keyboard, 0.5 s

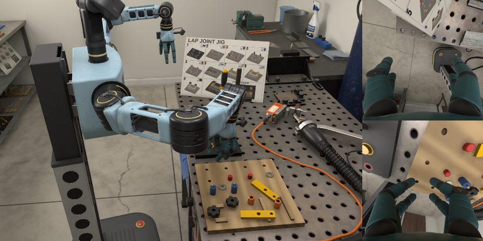R 120 687 887, -19 98 -10, 53 1 -85, 27, tips 18 -21 131, 19 21 131, -19 21 131, -19 -21 131. L -74 570 1525, 0 100 0, 27 0 -96, 112, tips 19 66 131, 19 -66 131, -19 -66 131, -19 66 131. Base. Camera 777, -1 53 85, 100 1 0

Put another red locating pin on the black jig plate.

R> d15 f9 s45 e8 L> s1
